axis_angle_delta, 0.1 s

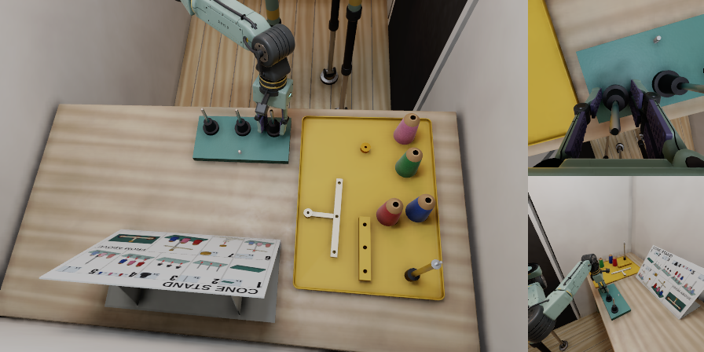R 598 -193 58, 23 -12 -97, -46 -89 0, 43. Base. Camera 1083 -177 938, -37 -6 -93, 12 99 -11

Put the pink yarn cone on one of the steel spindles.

position: 0.0 0.0 0.1; rotation: 0.95 -0.07 0.31 0.1; gripper: 4.8
base: 0.0 0.0 0.0
